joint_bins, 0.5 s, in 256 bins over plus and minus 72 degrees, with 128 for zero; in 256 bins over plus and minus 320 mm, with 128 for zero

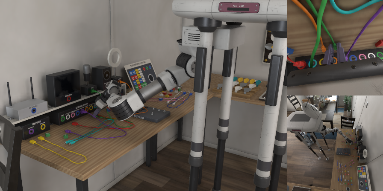R joints -56 61 97 105 -29 -76 -66, 821 12 16, 56 13 -82, -22 97 0, 11. Torso joints 663. Base. Camera -345 1243 665, 53 -79 -30, -83 -56 1

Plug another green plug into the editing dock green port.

106 137 125 150 114 125 141 0 128 128 128 128
